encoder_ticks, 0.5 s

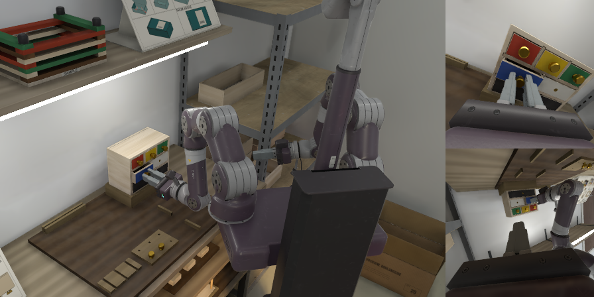R joints 4 24 49 98 -80 -74 9, 421 0 211, 26 93 -26, -96 28 1, 0. L joints 12 49 54 94 32 -104 -156, 441 388 137, 73 68 -1, 66 -70 26, 19. Torso joints 772. Base. Camera -866 490 1042, 83 -23 -51, -22 -97 8
2089,2326,2603,3168,1138,1211,2152,0,2187,2603,2666,3113,2409,866,271,19,772,0,0,2048

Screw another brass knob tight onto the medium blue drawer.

2089,2327,2603,3168,1138,1211,2152,0,2184,2577,2716,3072,2412,878,782,30,772,0,0,2048
